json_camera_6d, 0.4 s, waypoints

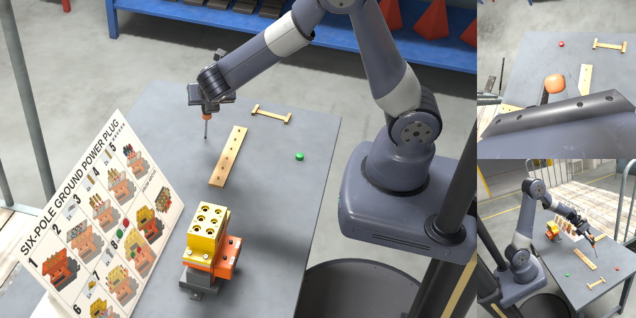R -78 -149 1497, -14 7 99, 99 -8 14, 32. Base. Camera 1893, 4 -74 -68
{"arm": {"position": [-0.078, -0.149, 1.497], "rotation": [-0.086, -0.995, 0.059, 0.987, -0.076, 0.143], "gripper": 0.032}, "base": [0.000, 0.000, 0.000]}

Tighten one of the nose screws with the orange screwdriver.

{"arm": {"position": [-0.079, -0.145, 1.501], "rotation": [-0.129, -0.922, 0.365, 0.986, -0.080, 0.147], "gripper": 0.026}, "base": [0.000, 0.000, 0.000]}
